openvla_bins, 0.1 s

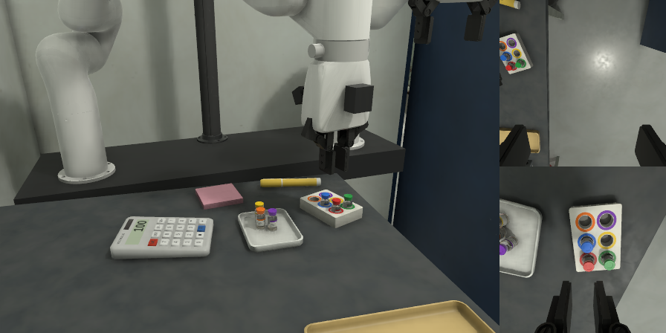R 135 -17 629, 2 93 36, 89 -18 43, 20. L 316 -210 626, 2 93 36, 96 -12 25, 89. Camera 1084, -2 -93 -36

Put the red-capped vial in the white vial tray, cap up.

129 133 130 128 126 127 57 128 128 128 128 128 128 255
